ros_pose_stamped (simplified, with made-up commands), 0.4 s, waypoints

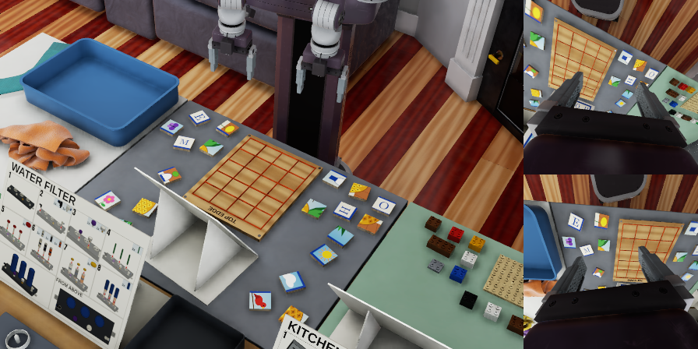R 328 -110 251, 0 0 -100, 0 100 0, 94. L 379 147 287, 0 0 -100, 0 100 0, 94. Base. Camera 1788 451 1389, -68 -22 -70, -33 94 3
right_pose: {position: {x: 0.3277, y: -0.1104, z: 0.2515}, orientation: {x: 0.000, y: 1.000, z: 0.002, w: 0.002}}
right_gripper: {position: 0.0940}
left_pose: {position: {x: 0.3790, y: 0.1475, z: 0.2873}, orientation: {x: 0.000, y: 1.000, z: 0.002, w: 0.002}}
left_gripper: {position: 0.0940}
base: {forward: 0.0000, left: 0.0000, turn_left: 0.000}

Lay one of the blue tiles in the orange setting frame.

right_pose: {position: {x: 0.3335, y: -0.1053, z: 0.2501}, orientation: {x: 0.000, y: 1.000, z: 0.000, w: 0.000}}
left_pose: {position: {x: 0.3850, y: 0.1528, z: 0.2842}, orientation: {x: 0.000, y: 1.000, z: 0.000, w: 0.000}}
base: {forward: 0.0940, left: 0.0357, turn_left: -0.096}
